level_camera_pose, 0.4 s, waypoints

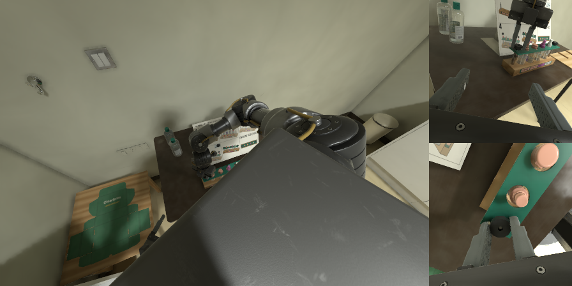R -54 755 316, 0 100 0, 90 0 -43, 26. L -187 716 86, 29 22 93, 95 0 -30, 83. Base. Head -44 54. Camera 864, 0 81 58, 100 0 0
R487689329500600500590500457026 L453679272529522593595500470083 B500500500 E500500

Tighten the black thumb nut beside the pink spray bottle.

R487689329500600500530500405016 L453679271529522593595500470083 E501500
